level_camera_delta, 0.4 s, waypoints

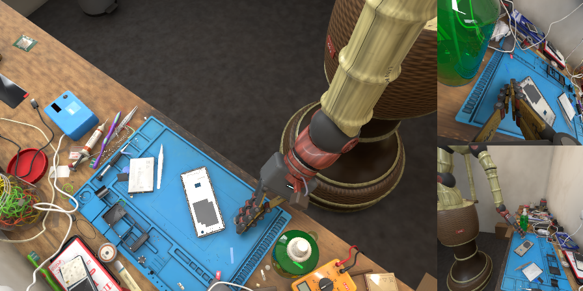R -13 684 140, -59 69 -42, -81 -52 28, 2. Camera 1475, -9 90 43, 99 10 0

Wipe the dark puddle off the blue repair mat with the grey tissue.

R488501515500500500503
